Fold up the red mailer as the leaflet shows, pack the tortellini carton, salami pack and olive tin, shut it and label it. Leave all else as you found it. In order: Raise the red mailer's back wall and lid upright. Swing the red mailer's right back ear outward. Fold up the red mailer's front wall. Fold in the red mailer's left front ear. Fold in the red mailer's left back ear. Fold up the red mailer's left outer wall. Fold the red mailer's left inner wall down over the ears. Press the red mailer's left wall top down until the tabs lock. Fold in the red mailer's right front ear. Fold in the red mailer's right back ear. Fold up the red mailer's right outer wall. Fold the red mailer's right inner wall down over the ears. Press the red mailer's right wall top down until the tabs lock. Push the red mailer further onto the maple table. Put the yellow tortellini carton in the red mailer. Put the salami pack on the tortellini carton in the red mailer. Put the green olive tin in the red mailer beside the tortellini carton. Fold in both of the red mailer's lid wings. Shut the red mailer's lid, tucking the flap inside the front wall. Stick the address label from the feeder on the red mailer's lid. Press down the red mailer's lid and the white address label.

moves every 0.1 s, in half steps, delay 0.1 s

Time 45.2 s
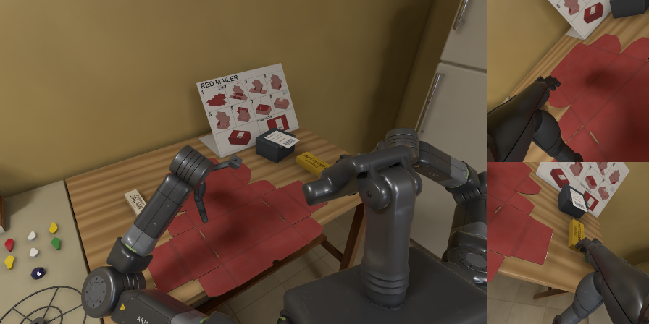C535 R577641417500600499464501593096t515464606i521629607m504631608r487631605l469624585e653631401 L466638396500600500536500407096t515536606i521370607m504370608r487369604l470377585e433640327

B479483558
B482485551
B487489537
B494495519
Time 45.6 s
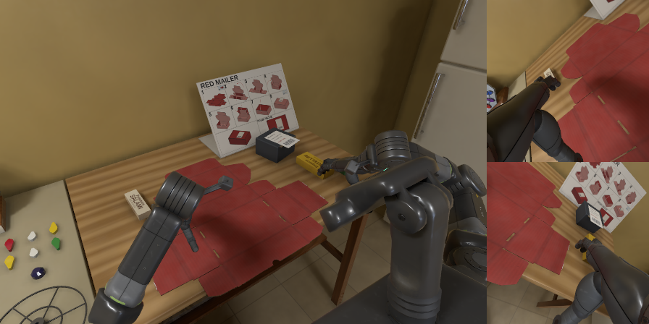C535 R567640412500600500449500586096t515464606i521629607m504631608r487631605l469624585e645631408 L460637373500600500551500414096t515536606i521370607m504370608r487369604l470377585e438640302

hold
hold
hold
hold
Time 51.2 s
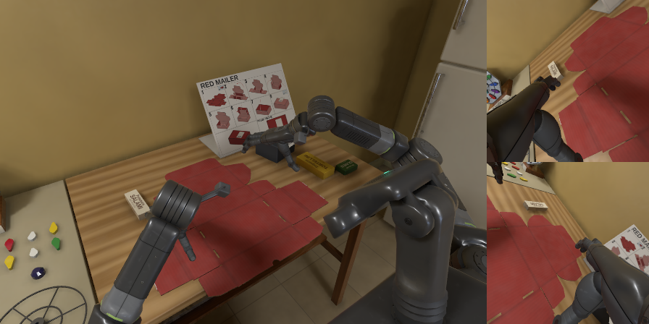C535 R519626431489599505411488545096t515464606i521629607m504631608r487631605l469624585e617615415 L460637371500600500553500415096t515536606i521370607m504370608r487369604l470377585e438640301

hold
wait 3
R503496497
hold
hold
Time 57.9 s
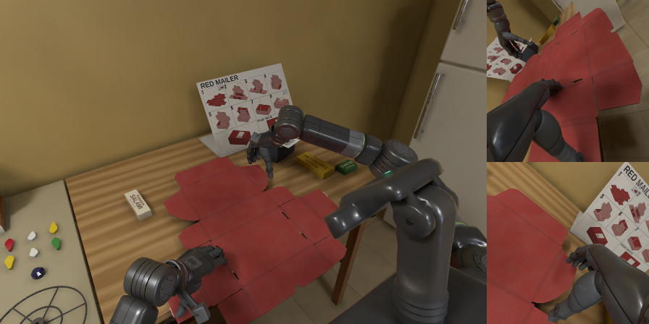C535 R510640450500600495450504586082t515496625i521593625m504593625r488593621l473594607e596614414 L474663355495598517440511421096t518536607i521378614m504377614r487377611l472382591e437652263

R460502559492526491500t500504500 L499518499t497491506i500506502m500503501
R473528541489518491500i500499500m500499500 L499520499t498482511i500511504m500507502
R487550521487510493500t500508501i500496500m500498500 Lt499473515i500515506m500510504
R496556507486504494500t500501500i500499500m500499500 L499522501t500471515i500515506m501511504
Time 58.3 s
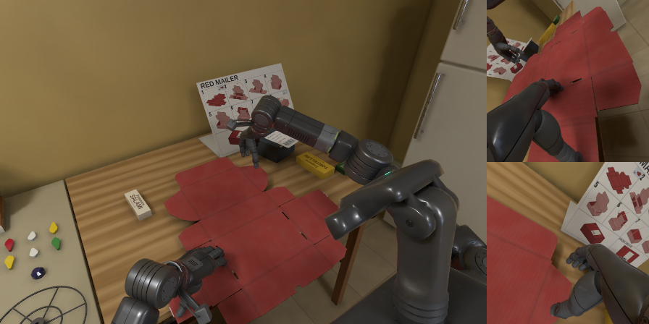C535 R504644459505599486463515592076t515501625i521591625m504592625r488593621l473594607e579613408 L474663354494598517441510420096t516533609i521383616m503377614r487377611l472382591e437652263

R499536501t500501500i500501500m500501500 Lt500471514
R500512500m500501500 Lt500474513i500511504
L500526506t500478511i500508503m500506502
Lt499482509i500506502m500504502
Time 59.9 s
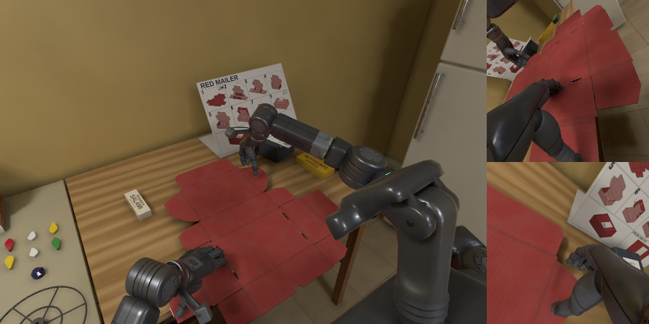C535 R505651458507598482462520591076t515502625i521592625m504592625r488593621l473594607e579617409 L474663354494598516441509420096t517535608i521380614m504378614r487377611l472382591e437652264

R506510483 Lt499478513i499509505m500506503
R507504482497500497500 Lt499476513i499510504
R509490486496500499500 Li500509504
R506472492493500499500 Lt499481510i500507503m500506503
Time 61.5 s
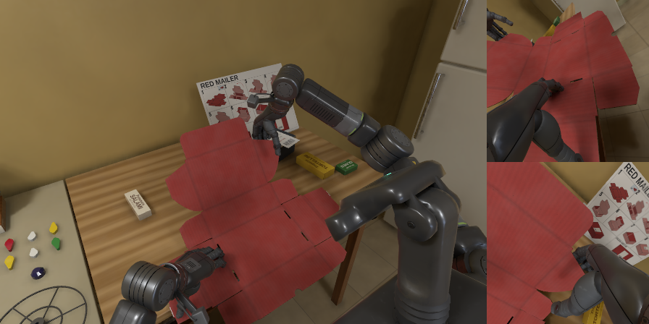C535 R520616437513597481443523579074t515502625i521589626m504592625r488593621l473594607e594602410 L474662353494598518440511421096t517530613i521381615m505374612r487377611l472382591e438651262

R506498497i500497500 Lt498498501i500499500
Lm499504503
Ri500499500
R510496493501496501500t500494499i500507500m500506500r500505500l499504498 Lt498496502i500501500m499504503
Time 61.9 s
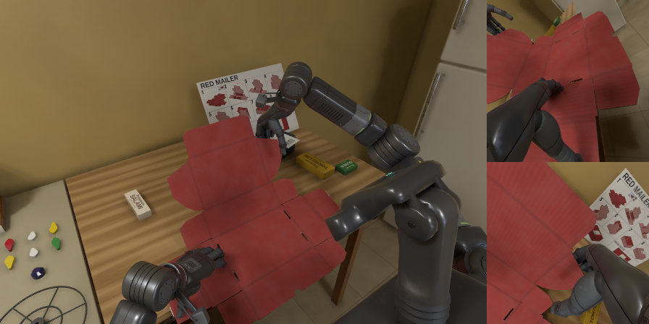C535 R521616436514597482442522578074t515502625i521588626m504592625r488593621l473594607e595602410 L474662353495598519440512421096t517531612i521381615m505375612r487377611l472382591e438651262

R534482469506486506500t500489499i500513500m500511500r500511500l499509496e549496507 Lt498495503m499504503
R554472452508478509500t500486498i500518497m500514500r500514500l499510495e573498509 Lt498494503
R563470444507474507500i500513496l500508496e576502506 Lt498493504i500502501m499505503
R561476442506470506500i500507497 Lt498490505i500503501
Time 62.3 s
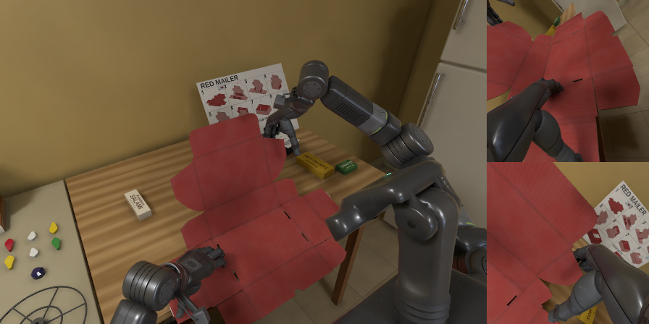C535 R530611427511599489431515570096t515488623i521607624m504606625r487607621l472604602e608602412 L474662354495598519440512421096t517532611i521382615m505377613r487377611l472382591e438651262

R560482441501466504500 Lt499486508i500504502m499505504
R557490444497462500500 Lt499486507m499506504
R553500451497462497500i500502499 Lt499488506
R547506459499462499500 Lt498490505i500502501m499506503
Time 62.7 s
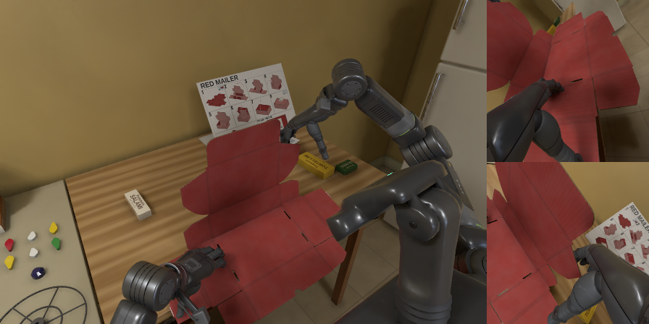C535 R543608414512599494414513550096t515486623i521609623m504607625r487608621l472605602e619605412 L474662353494598518440511421096t517530612i521383616m505375613r487377611l472382591e438651262

R544510462499462499500i500501500 Lt498492504m499505503
R537516469499462499500 Li500501500
R527528479499460499500i500499500 Lt498493504
R516540487497460500500e527530502 Li500501500
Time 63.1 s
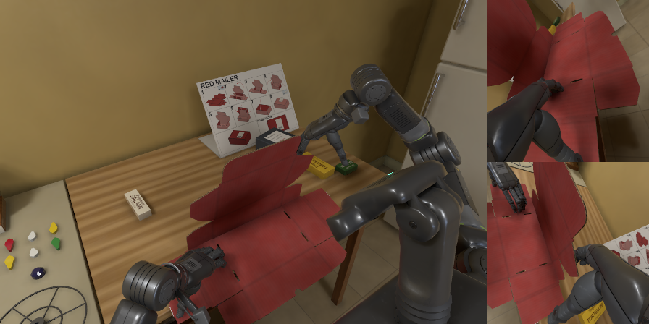C535 R551611407513599498404513523096t515486622i521611622m504607625r487608621l472605602e626610412 L474662353494598518440511421096t517530612i521382615m505375613r487377611l472382591e437651262

R510544493497462500500e521530502 L501526510500502497500
R504544496500462500500i501498501 Lt499491504i500502501
R497546497500462500500i501497501 Lt498489506i500503502
R490550501499462499500 Lm499506504
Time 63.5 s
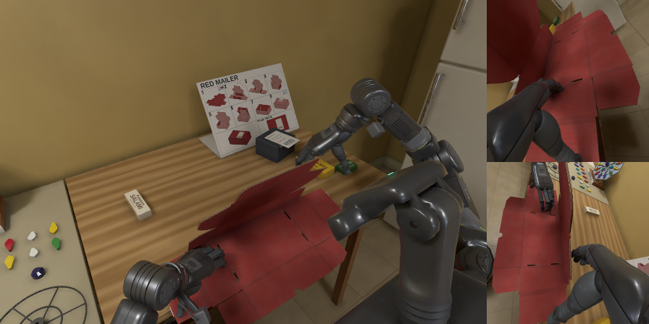C535 R552620405513599501401513495096t515486623i521608623m504607625r487608621l472605602e629617413 L474662353494598518440511421096t517529613i521382615m505375613r487377611l472382591e437651262

R483554506499462499500i501498501 Lt498492504i500502501m499506503
R479558507499462499500i501499501 Lt498494503i500501500m499505503
R476562507500464500500 Lt498494503
R479568501500472500500
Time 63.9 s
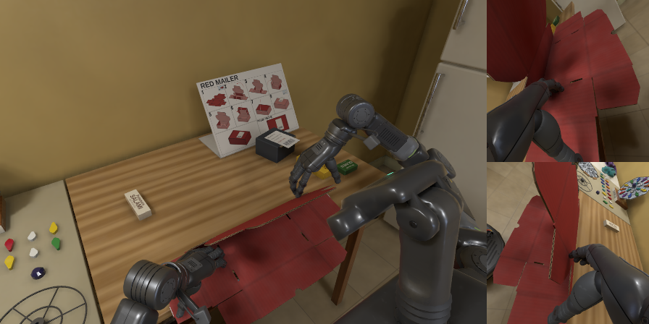C535 R548632406512599504406513467096t515486623i521607624m504607625r487608621l472605602e627625414 L474662353493598518440510421096t517531612i521383615m505376613r487377611l472382591e437651262

R492570491500482500500 Lt498493504
R501558487 Lt498494503
R504530493500498497500 Li500500501
R499500507497502494500
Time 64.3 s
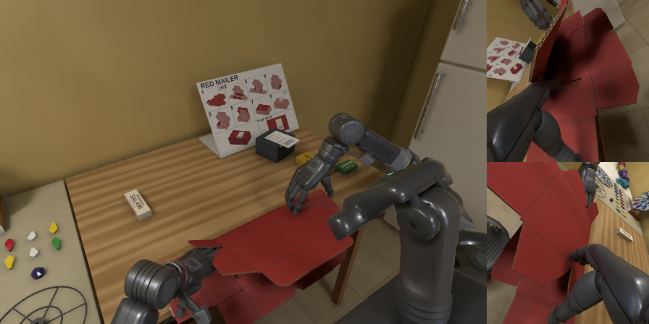C535 R548642403510599505409512460096t515487623i520607624m504607625r487608621l472605602e629631414 L474662353493598517440510420096t517530612i521382615m504375613r488378612l472382591e437651263

R493464521493510493500e482470504
R487436535489520491500i502499501 Lt499496502
R486426548486528491500 Lt499497501i500499499m500504502
R480436556483530494500 Lt498498500
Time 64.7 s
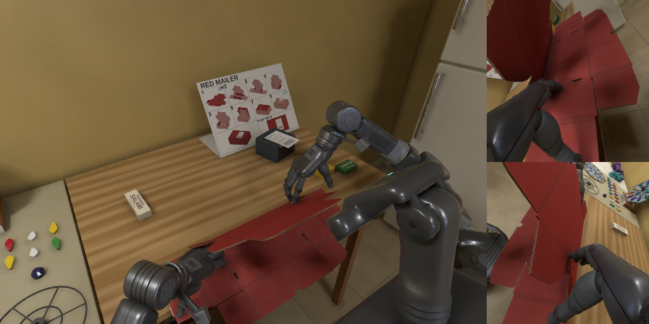C535 R546631409515599496405513471096t515487623i522605624m504607625r487608621l472605602e623624415 L474662353493598518440510421096t517530613i521381616m504375613r488377611l472382591e437651262

R473452563482530496500 Lt498499500i500498499
R467472572484530496500i500502499
R466490579489530497500 Lt499497501i500500501
R477508582497528500500i499503499 Lt499492505i500503501m500503502
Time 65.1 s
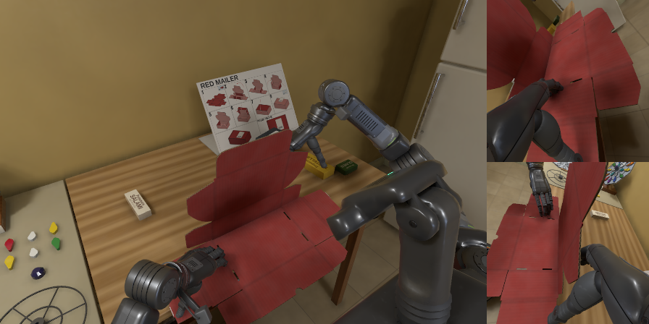C535 R540624423515597480401513491096t515487623i522603625m504607625r487608621l472605602e614619415 L474663354494598518440510420096t516534609i521380615m505378614r487377611l472382591e437651263

R499526588501528504500 Lt499486508i500506502m500503502
R531540582504528510500e550522499 Lt499484510i500506503m499504503
R565544571507530516500 Lt499483510i500506503
R582540537508532520500 Lt499482510
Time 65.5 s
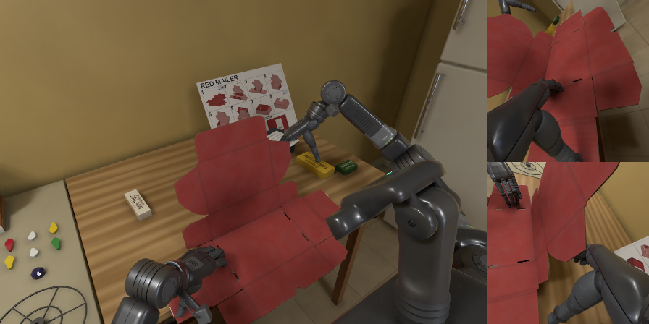C535 R545631440504598480401507512096t515487623i521607624m504607625r487608621l472605602e623623415 L474662354493598517440510420096t517533611i521382616m505378614r487377611l472382591e437651263

R581540491507534516500 Lt498484508i500505502
R565540450504534510500 Lt498487507i500503501m499504502
R549540424501534507500 Lt498490506i500502501
R527538411500534506500 Lt498493504i500501500m500504502
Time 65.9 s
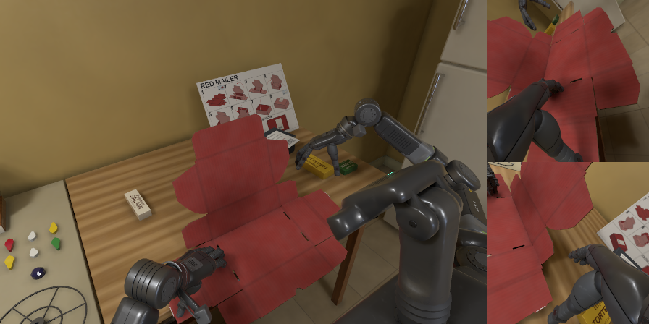C535 R560639432490598485407497537096t515487623i521607624m504607625r487608621l472605602e649631406 L474662353493598517440510420096t517531612i521382616m504376614r487377611l472382591e437651263

R503540410500536506500 Lt498494503i501500500
R486540412497536506500 Lt498495503m500503502
R478542412497538506500
R481534429497532506500e506498494 Lt498496502i499500500
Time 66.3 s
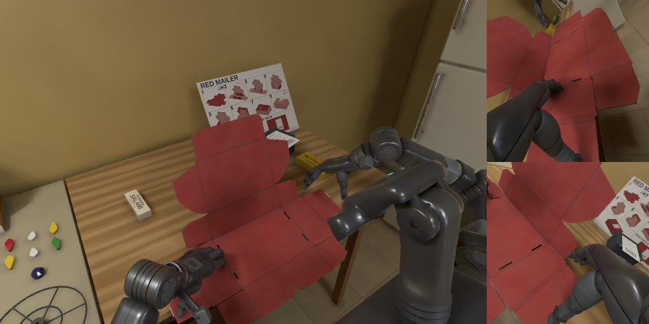C535 R559648413482598489421493561096t515487623i521607624m504607625r487608621l472605602e659632400 L474662353493598517440510420096t517531612i521381615m505376614r487377611l472382591e437651263

R488518465497516503500e501492499
R493504493e499496501
L500526508
Lt498498501i500499500
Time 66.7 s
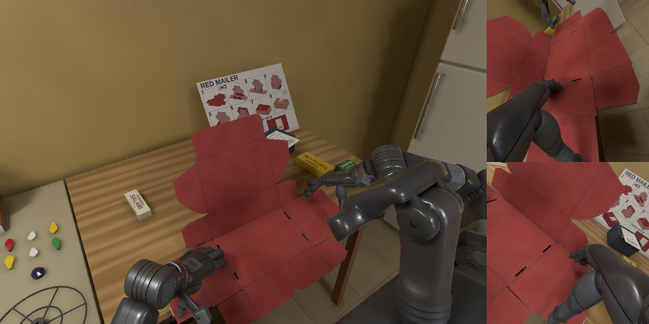C535 R557650408480597489426492567096t515487623i521607624m504607625r487608621l472605602e660631399 L474662353493598517440510420096t517530612i520381615m504375614r487377611l472382591e437651263

R491506514 Lm500503502
R477516534 Lt498499500
R470518549497498500500
R470512552491494503500 Lt499497501
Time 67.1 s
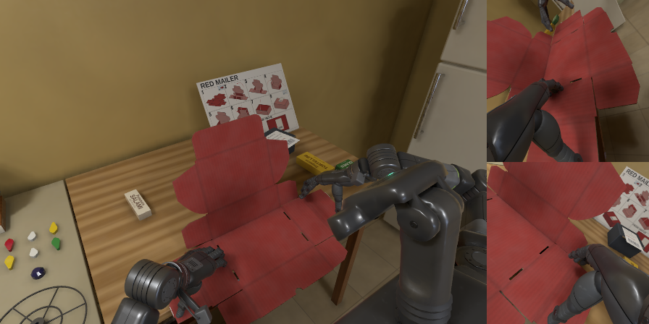C535 R554652414480597488425493566096t515487623i521607624m504607625r487608621l472605602e656633402 L474663354493598517440510420096t516533610i520380615m504377614r487377611l472382591e437651263

R471504548486490506500 Lt499493504i500502500m500502501
R466502542483484506500 Lt499489507i500504501m500503501
R462500538483480506500m500501499 Lt499485509i500505502m500504502
R457500534482474504500 Lt500481510i500507503m500506502
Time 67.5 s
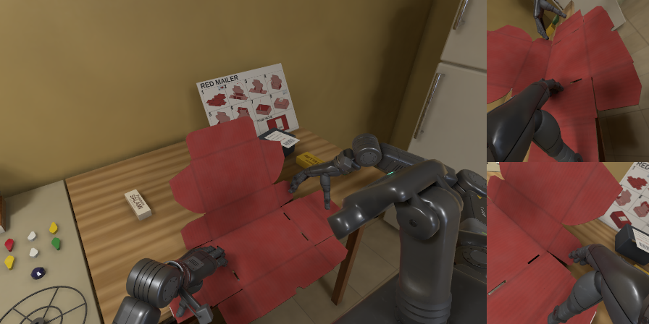C535 R547652422479594474418497558096t515487623i521607624m504606625r487608621l472605602e649636406 L474663354493598517440510420096t516533610i520382615m504377614r487377611l472382591e437652263

R457502528482468501500 Lt500481510
R457502522484466501500m500502500 Lt500482510
R459502515487464499500i501502499 Lt499482510m500506503
R459502510492462497500m501503500r501501499
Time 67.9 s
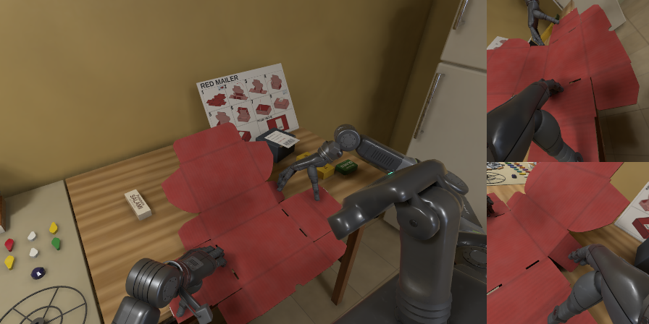C535 R540652427486590459407502537096t515486623i520605624m503605625r487607622l472605602e636638411 L474662354493598517441510420096t517532611i520383616m503379614r487377611l472382591e437651263

R458504503493460499500
R456504493494462497500i501504498m502506499e426494516 Lt499485508i501504502m502504502
R460506488496470496500i501504499m502508499 Lt499487506i501502501
R476506490496482496500i500504499m502509499 Lt499490505i501501500m502502501
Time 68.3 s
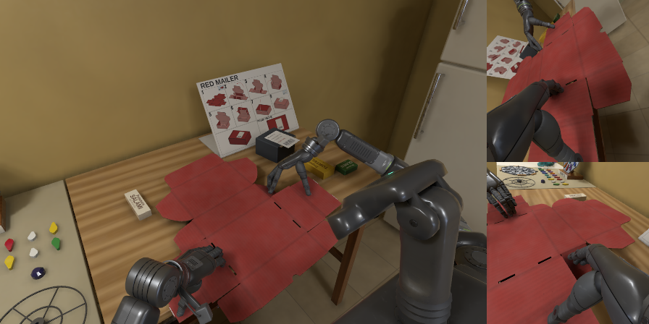C535 R533652427497588453401504513096t515486623i521605625m504607625r488608621l472605602e621637415 L474662354493598517441509420096t517530613i519384616m503379615r487377611l472382591e437651263

Rm501503500 Lt498492504i501500500m501502501
Lt498496502i501498500m501501501
Lt498498501i501497500
Rm500499500 Lt499499500i501497499m501500501
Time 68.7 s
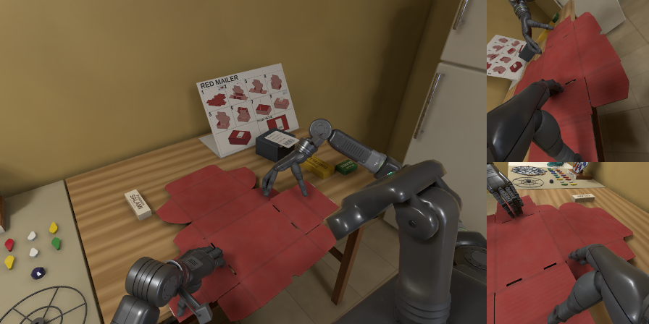C535 R532652427499588452401505510096t515487623i521606624m505610624r488608621l472605602e619637415 L474662354492598516441508420096t517529613i520381616m503379615r487377611l472382591e437651264

Lt499500500
R497502500m499498500 Li501498499m501499501
Lt499501499m501499500
R497502500 Lt499499500
Rm500498501 Lt499497502i500501500m501500501
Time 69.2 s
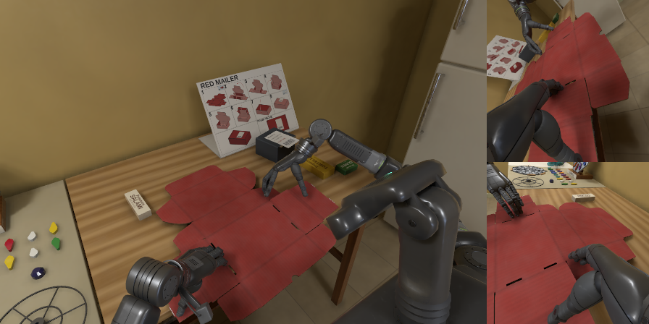C535 R532653427499588452401505510096t515487623i521606624m504609624r488608621l472605602e619637415 L474662354493598516441509420096t516532611i521379615m503378614r487377611l472382591e437651264

Lt499493505i500503501m501501502
Lt499488507i500505502m501502502
Rm500500499 Lt499487507
R500500500501502499500m500501500 L497526503503504494500t499489506
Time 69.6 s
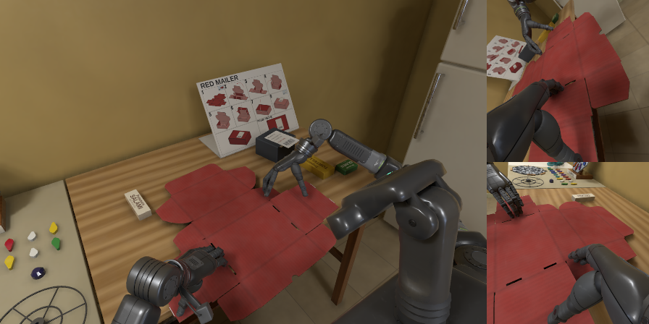C535 R532653427499588452401505510096t515487623i521606624m504607625r488608621l472605602e619637415 L474662354492598516441508420096t516531612i521382615m503377615r487377611l472382591e437651264

R514500500503514500500m500501500 L499524504499502499500t499491505i500502501
R531498500504528501500 L500522506491502503500t499493504i500501501m501503502
R541496499506534503500 L501520507487504507500t499495503i499501501m500503501
R542496497507532501500 L503516506487502507500t499496502i500501501
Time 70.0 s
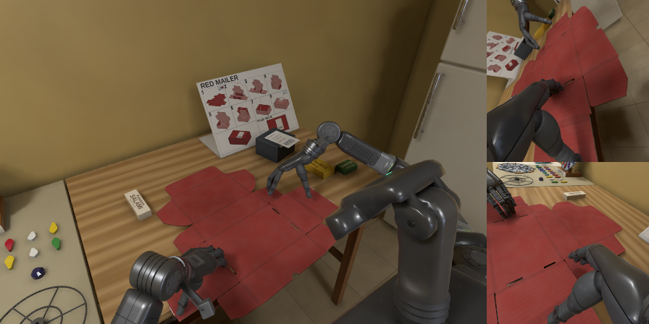C535 R537652426491589456404503527096t515487623i521606624m504608625r488609620l472605602e631638413 L474662354488599510440501420096t516529613i520379614m504377615r487377611l472382591e437651270

R542498492507532501500 L501506501490502504500t499498501i501501501
R545494483508532500500 L500492500t499500500i501501501m501502501
R548490472513530499500 L501460499499500501500t500502499
R550486462518528499500 L501434496503500500500i501498499m500499500
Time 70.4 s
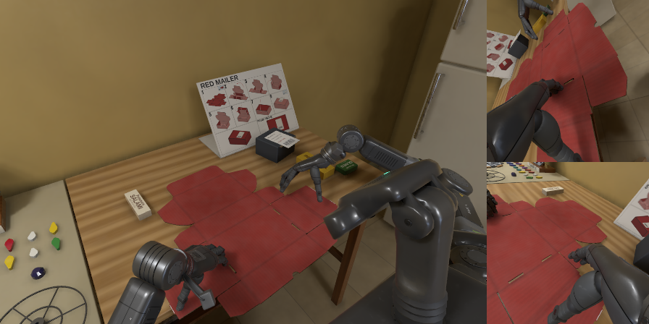C535 R546652424482592466413501549096t515487623i521606624m504608625r488609620l472605602e646636407 L474659355488599507440498420096t515528614i521380615m504378615r487377611l472382591e436650274

R557482455521520499500 L501448496503500500500i500498499
R561480454524512499500 L500480497501500499500
R557478464523496500500
R550478476520480500500
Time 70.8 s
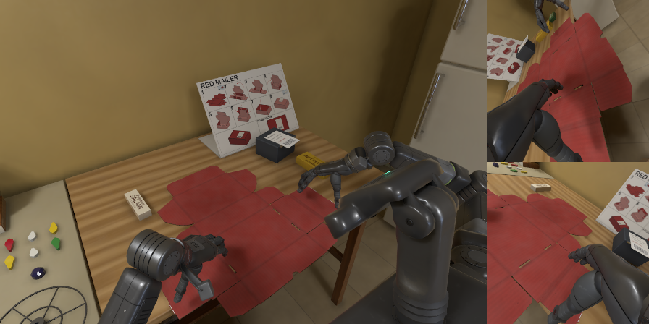C535 R558648416479597485417491555096t515487623i521606624m504608625r488609620l472605602e661632398 L474652354488599509440500420096t515529613i521378614m504377615r487377611l472382591e435648276

R544480485518472499500
R540482489517472500500
R524488493510482501500 L501500499
R510494496503494500500
